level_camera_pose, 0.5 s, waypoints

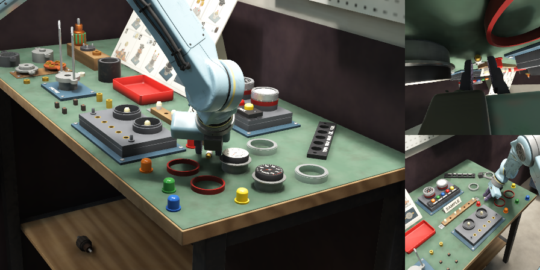R 39 478 1169, 5 81 58, -99 -1 10, 25. Camera 496, 1 36 93, 100 -3 0
R510620542505581558401499510025

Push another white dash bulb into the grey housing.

R510616543502598522401499511019
